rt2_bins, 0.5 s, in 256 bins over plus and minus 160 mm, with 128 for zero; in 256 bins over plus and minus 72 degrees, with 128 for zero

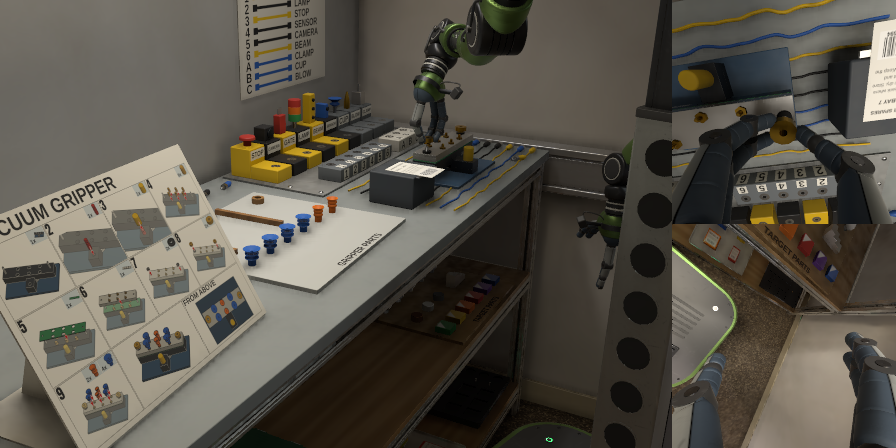R 147 -236 720, 44 -24 -87, 64 -60 49, 126, tips 0 -75 146, 12 74 147, -12 74 147. L 518 -60 976, 0 0 -100, -2 100 0, 20, tips 0 20 145, 12 -17 146, -12 -17 146. Base. Camera -614 1408 1440, 65 -67 -35, -71 -70 1

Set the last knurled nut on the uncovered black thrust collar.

0 128 128 128 128 128 128 0 128 128 128 128 128 128 128 128 128 127 129 123 128 128 128 245 128 128 128 128 128 128 128 128 128 128 128 128
